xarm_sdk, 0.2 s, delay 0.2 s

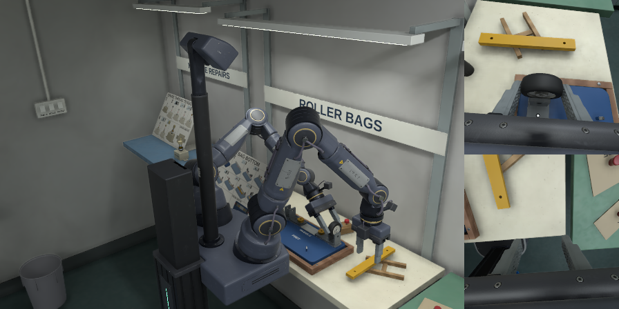R 293 -419 182, 0 0 -100, 0 -100 0, 58. L 411 -162 106, 0 -70 -71, -100 0 1, 58. Base. Camera -690 -1156 1030, 51 77 -38, 82 -57 -6
right.set_servo_cartesian([292.8, -419.5, 182.1, -179.9, -0.2, 0.1])
right.set_gripper_position(446)
left.set_servo_cartesian([411.1, -162.4, 106.3, 179.4, -44.8, -89.5])
left.set_gripper_position(447)
base.move(0.0, 0.0, 0.0)

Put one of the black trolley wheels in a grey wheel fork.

right.set_servo_cartesian([293.1, -419.5, 182.0, -179.9, -0.2, 0.1])
left.set_servo_cartesian([411.5, -162.4, 82.0, 179.4, -44.8, -89.5])
left.set_gripper_position(361)
base.move(-0.1, 0.0, 0.0)
